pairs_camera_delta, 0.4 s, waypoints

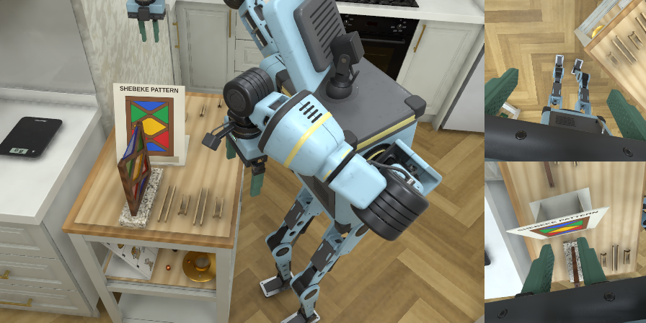R -305 -411 1241, -4 70 71, 100 4 2, 30. L 1 22 818, -5 70 71, -43 -66 62, 110. Base. Camera 1919, 4 -70 -71

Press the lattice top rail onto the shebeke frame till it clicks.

R: position x=-25 y=+48 z=+138 rotation rx=+0.0 ry=+0.0 rz=+0.0 | L: position x=+0 y=+0 z=+0 | base forward=+0 left=+0 turn_left=+0.0
